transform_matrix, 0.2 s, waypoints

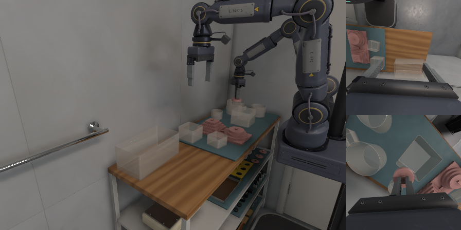R 509 -237 178, 0 0 -100, -70 71 0, 11. L 406 398 387, 0 0 -100, 0 100 0, 110. Base. Camera -11 1080 534, 59 -73 -34, -78 -63 0
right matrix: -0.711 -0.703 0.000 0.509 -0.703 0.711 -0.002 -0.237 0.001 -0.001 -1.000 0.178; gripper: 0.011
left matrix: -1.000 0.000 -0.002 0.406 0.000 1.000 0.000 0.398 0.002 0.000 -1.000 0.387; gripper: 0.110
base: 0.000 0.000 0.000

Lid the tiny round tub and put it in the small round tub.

right matrix: -0.711 -0.704 0.005 0.547 -0.704 0.711 0.001 -0.197 -0.005 -0.003 -1.000 0.171; gripper: 0.000
